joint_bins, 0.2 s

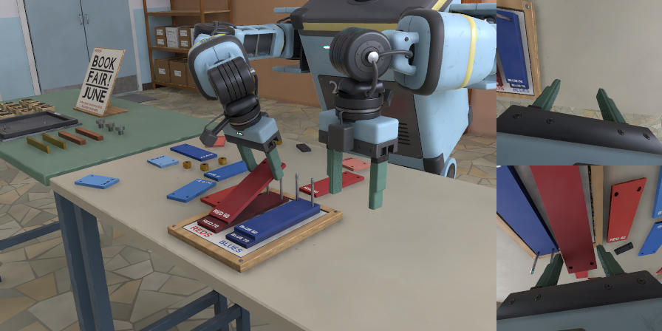R joints 120 3 -101 62 -62 94 61, 503 4 89, -38 2 -93, -6 -100 1, 64. L joints 123 38 -94 76 95 -92 27, 600 271 137, 1 0 -100, 18 98 0, 69. Torso joints 422. Base. Camera 1211 630 434, -68 -65 -33, -68 74 -5

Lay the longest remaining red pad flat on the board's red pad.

127 127 129 124 131 131 125 149 128 128 128 128 128 128 128 160 128 128 128 128
